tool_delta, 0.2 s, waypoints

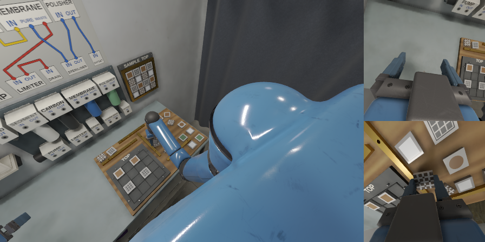R -168 759 445, -6 100 -5, 92 7 39, 47. L -562 554 -5, -44 80 41, 68 0 74, 94. Base. Camera 820, 0 77 63, 100 0 0

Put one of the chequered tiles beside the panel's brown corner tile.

R499497494492502498490 L500500500 B500500500
